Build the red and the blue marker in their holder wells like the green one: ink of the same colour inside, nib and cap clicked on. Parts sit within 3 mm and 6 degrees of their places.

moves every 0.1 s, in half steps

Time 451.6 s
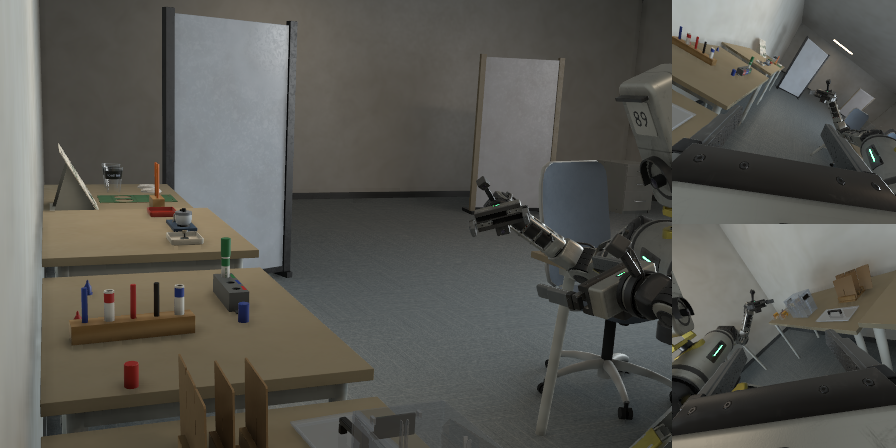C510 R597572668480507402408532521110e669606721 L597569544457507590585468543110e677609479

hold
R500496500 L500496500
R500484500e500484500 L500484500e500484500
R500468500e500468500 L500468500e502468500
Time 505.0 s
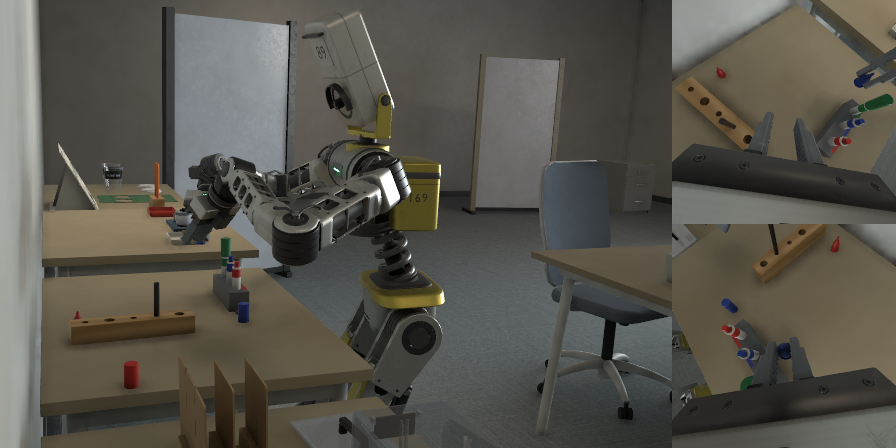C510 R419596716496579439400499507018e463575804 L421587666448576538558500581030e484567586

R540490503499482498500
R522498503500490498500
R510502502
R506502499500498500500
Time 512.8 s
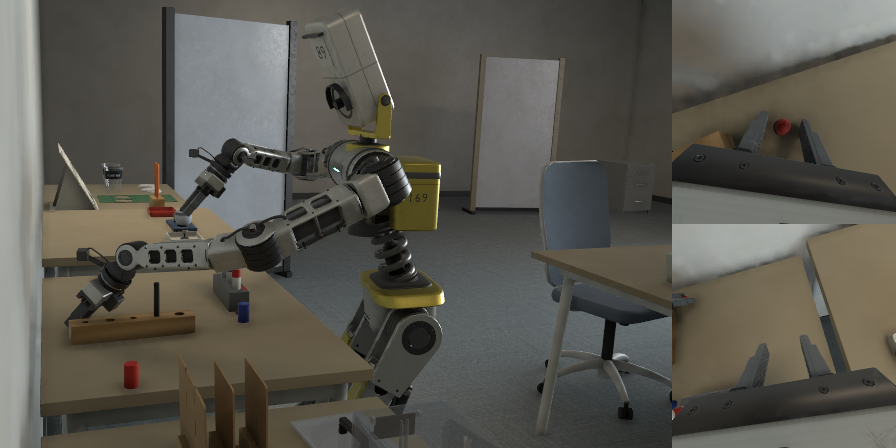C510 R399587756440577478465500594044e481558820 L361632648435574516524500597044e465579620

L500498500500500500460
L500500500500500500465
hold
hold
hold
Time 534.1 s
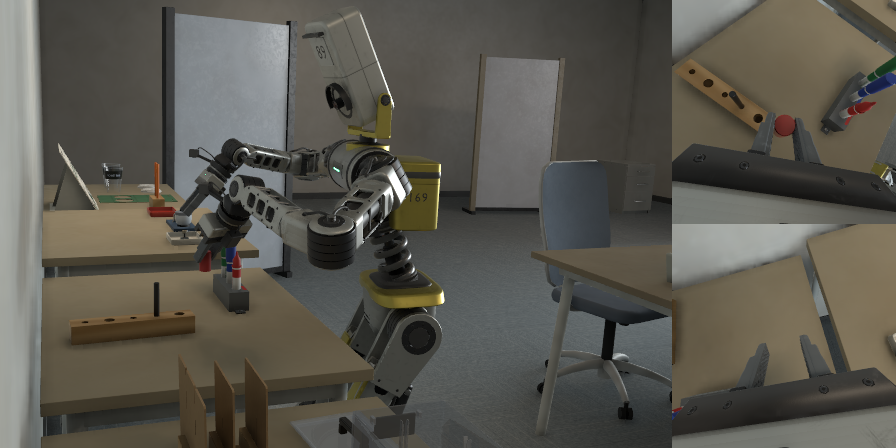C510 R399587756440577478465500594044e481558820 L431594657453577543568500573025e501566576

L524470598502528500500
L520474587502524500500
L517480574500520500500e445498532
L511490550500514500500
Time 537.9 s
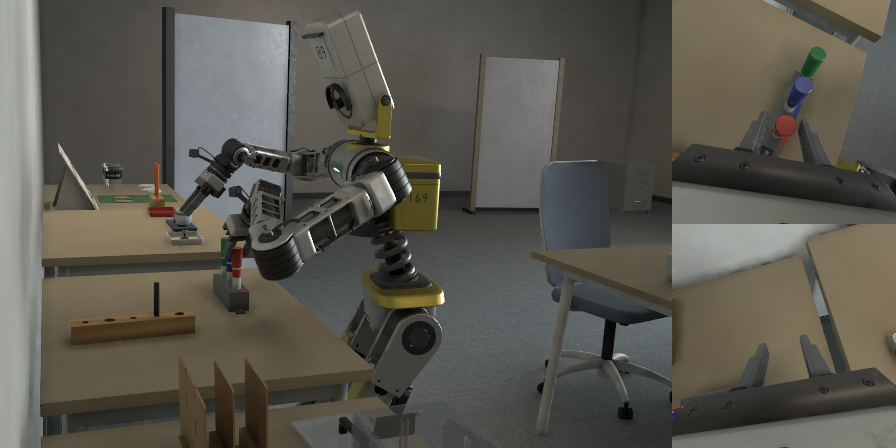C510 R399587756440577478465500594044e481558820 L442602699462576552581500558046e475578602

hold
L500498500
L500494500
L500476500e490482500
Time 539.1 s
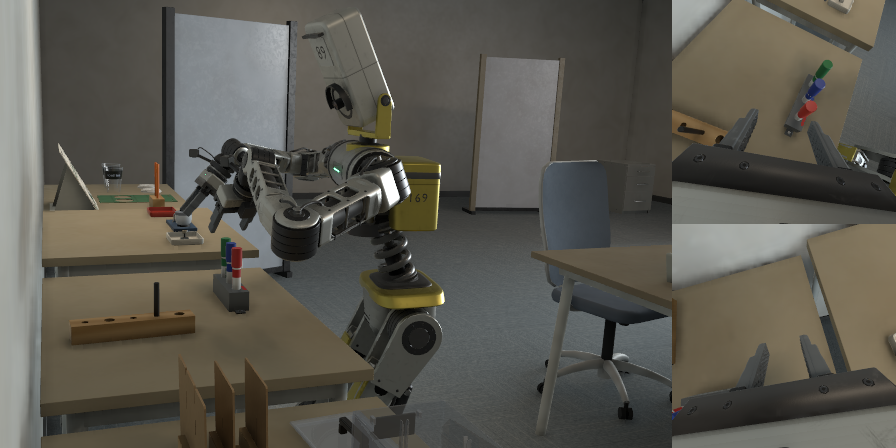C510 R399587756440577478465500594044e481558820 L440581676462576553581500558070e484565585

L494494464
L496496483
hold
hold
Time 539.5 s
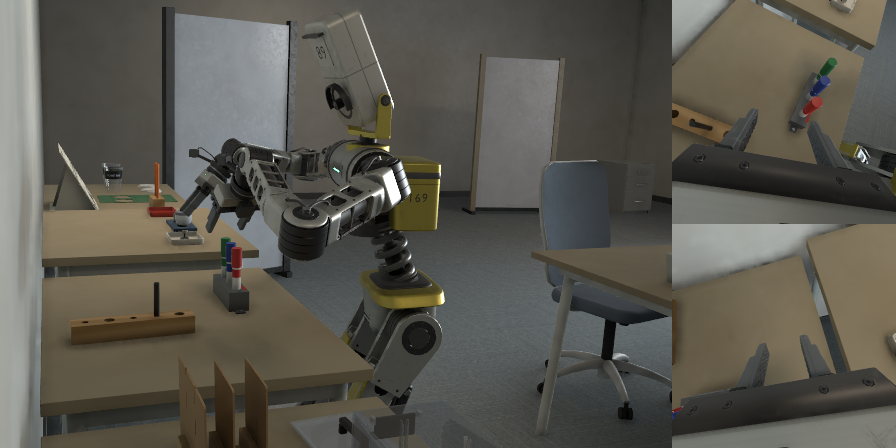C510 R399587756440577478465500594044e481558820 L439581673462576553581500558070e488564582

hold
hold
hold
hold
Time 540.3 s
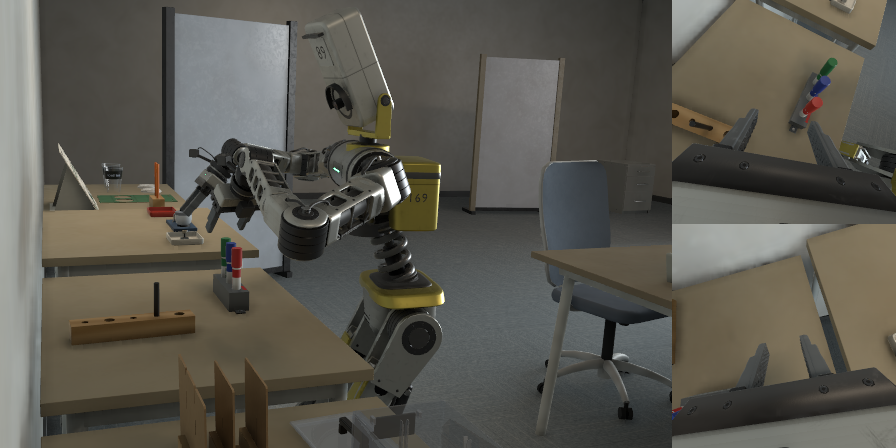C510 R399587756440577478465500594044e481558820 L439581673462576552581500558070e488564582

done
